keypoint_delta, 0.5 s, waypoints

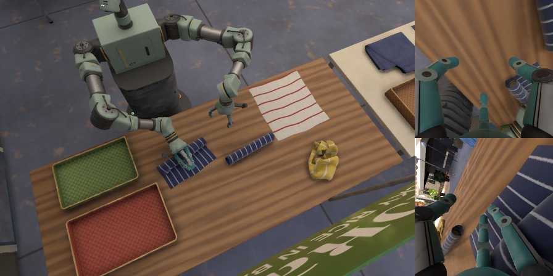R -82 1160 317, 53 43 -73, -25 90 34, 48, tips 0 -63 146, 12 11 155, -15 8 155. L 88 1084 554, 0 100 0, 44 0 -90, 100, tips 0 58 147, 50 -29 146, -50 -29 147. Base. Camera 1203, 0 93 37, 100 -1 0

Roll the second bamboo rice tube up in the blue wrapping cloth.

R504503494502495498500503501t500500500i501501500m499500500 L500500500502500496498500504t500500500i500500500m500500500 B500500500
